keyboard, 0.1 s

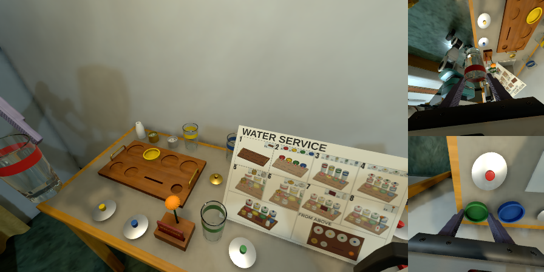R 647 527 342, 16 93 32, -90 0 44, 71. L -330 198 215, 59 78 -23, 35 1 94, 67. Base. Head -14 38. Camera 550, 0 61 79, 100 0 0

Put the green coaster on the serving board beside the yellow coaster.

R> a2 r14 w1 x10 L> x10
